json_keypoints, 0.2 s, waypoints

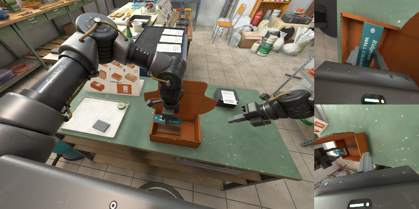R 483 -252 169, 11 57 -81, 4 -82 -57, 0. L 463 33 116, 0 1 -100, 100 5 0, 44. Base. Head 12 50. Camera 125 14 632, 63 13 -77, 21 -98 0
{"right": {"points": [469.3, -321.0, 266.4, 482.7, -244.3, 174.6, 483.5, -260.7, 163.2]}, "left": {"points": [463.4, 32.2, 236.3, 495.5, 34.4, 116.3, 431.5, 31.3, 116.2]}, "base": [0.0, 0.0, 0.000], "head": [0.209, 0.874]}

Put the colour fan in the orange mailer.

{"right": {"points": [469.5, -319.9, 266.6, 482.9, -243.2, 174.7, 483.7, -259.6, 163.3]}, "left": {"points": [463.9, 17.8, 228.9, 491.8, 19.0, 109.1, 436.9, 16.4, 108.8]}}
